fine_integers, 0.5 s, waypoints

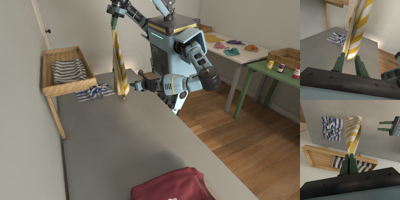R 403 -31 1359, 30 -1 -95, -42 89 -14, 2. L 351 157 1038, 27 -90 -34, -96 -29 1, 31. Base. Camera 715 1145 1611, -36 -75 -56, -90 44 0
40288,-3083,135916,-6524,27677,-1122,192,35121,15670,103790,17121,-12534,11937,3076,0,0,0

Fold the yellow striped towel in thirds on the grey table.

40252,-3094,133686,-8718,27106,-1445,0,35040,14352,103481,17459,-12248,12154,3076,10,0,0
